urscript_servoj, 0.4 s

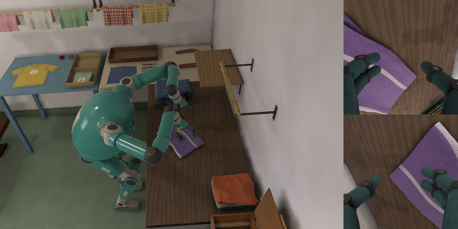R joints 118 67 -61 121 78 -96 -94, 532 -136 890, 44 -2 -90, -89 11 -43, 64, tips 0 -41 145, 12 40 146, -12 40 147. L joints 127 56 -69 116 -100 92 82, 523 51 894, 43 -4 -90, 90 -11 43, 64, tips 0 41 146, 12 -40 147, -12 -40 147. Torso joints 300. Base. Camera 580 -1342 2170, -9 74 -67, 100 7 -5
servoj([2.0596, 1.1683, -1.0678, 2.1126, 1.3620, -1.6794, -1.6440]) # right
rq_move(126) # right
set_thumb([0.000, -0.041, 0.145]) # right
set_index([0.012, 0.040, 0.146]) # right
set_middle([-0.012, 0.040, 0.147]) # right
servoj([2.2190, 0.9772, -1.2098, 2.0291, -1.7467, 1.6120, 1.4259]) # left
rq_move(125) # left
set_thumb([0.000, 0.041, 0.146]) # left
set_index([0.012, -0.040, 0.147]) # left
set_middle([-0.012, -0.040, 0.147]) # left
set_torso([0.300])
set_base([0.000, 0.000, 0.0000])

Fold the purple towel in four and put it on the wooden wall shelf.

servoj([2.0797, 1.0989, -1.0614, 2.0798, 1.4883, -1.7685, -1.4322]) # right
rq_move(125) # right
servoj([2.2021, 0.9506, -1.1923, 1.9074, -1.6327, 1.5971, 1.1689]) # left
rq_move(123) # left
set_thumb([0.000, 0.042, 0.146]) # left
